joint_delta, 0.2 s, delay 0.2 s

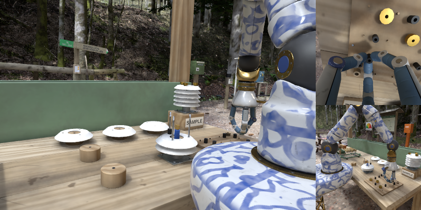R joints 30 33 -16 113 15 36 -127, 373 -292 53, 0 -1 -100, 31 95 0, 7, tips 0 -10 145, 11 6 146, -9 5 145. Torso joints 521. Camera -109 438 266, 80 -57 -16, -58 -82 4

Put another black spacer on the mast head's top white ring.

R375382467589460531641493t500511494i485492491m515492491
